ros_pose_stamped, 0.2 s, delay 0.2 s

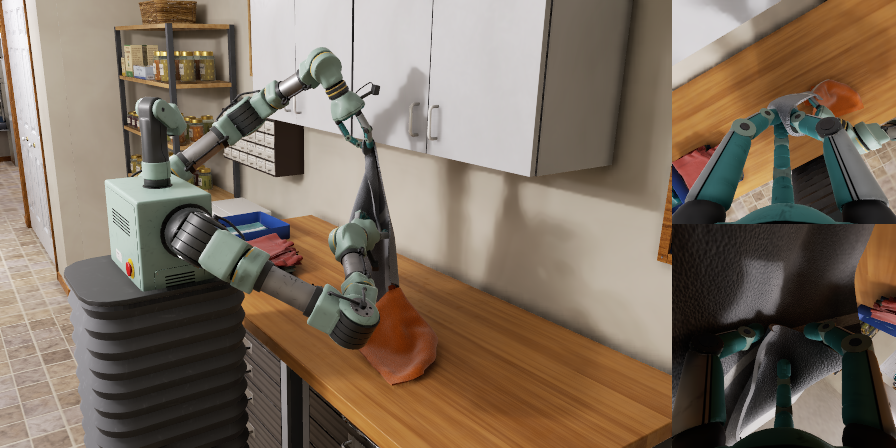R 603 -76 251, 77 61 -18, -62 78 0, 53, tips 0 -34 146, 30 17 147, -30 17 147. L 588 -63 500, 45 -21 -87, -5 -98 21, 0, tips 0 9 148, 7 -4 148, -3 -6 147. Base. Camera -417 -1452 765, 53 80 -28, 84 -55 1
right_pose: {position: {x: 0.6028, y: -0.0762, z: 0.2513}, orientation: {x: -0.253, y: 0.724, z: 0.213, w: 0.605}}
right_gripper: {position: 0.0525}
right_thumb: {thumb_x: 0.0000, thumb_y: -0.0341, thumb_z: 0.1463}
right_index: {index_x: 0.0298, index_y: 0.0172, index_z: 0.1468}
right_middle: {middle_x: -0.0298, middle_y: 0.0170, middle_z: 0.1466}
left_pose: {position: {x: 0.5879, y: -0.0630, z: 0.5004}, orientation: {x: 0.966, y: 0.001, z: 0.234, w: 0.110}}
left_gripper: {position: 0.0000}
left_thumb: {thumb_x: 0.0000, thumb_y: 0.0093, thumb_z: 0.1480}
left_index: {index_x: 0.0066, index_y: -0.0041, index_z: 0.1484}
left_middle: {middle_x: -0.0033, middle_y: -0.0059, middle_z: 0.1474}
base: {forward: 0.0000, left: 0.0000, turn_left: 0.000}

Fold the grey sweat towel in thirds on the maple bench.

right_pose: {position: {x: 0.6056, y: -0.0733, z: 0.2506}, orientation: {x: -0.252, y: 0.724, z: 0.212, w: 0.606}}
right_thumb: {thumb_x: 0.0000, thumb_y: -0.0342, thumb_z: 0.1463}
right_index: {index_x: 0.0296, index_y: 0.0175, index_z: 0.1467}
right_middle: {middle_x: -0.0303, middle_y: 0.0169, middle_z: 0.1465}
left_pose: {position: {x: 0.5876, y: -0.0632, z: 0.5007}, orientation: {x: 0.966, y: 0.001, z: 0.235, w: 0.110}}
left_gripper: {position: 0.0308}
left_thumb: {thumb_x: 0.0000, thumb_y: -0.0165, thumb_z: 0.1323}
left_index: {index_x: -0.0240, index_y: 0.0135, index_z: 0.1236}
left_middle: {middle_x: 0.0225, middle_y: 0.0135, middle_z: 0.1239}
base: {forward: 0.0000, left: 0.0001, turn_left: 0.000}
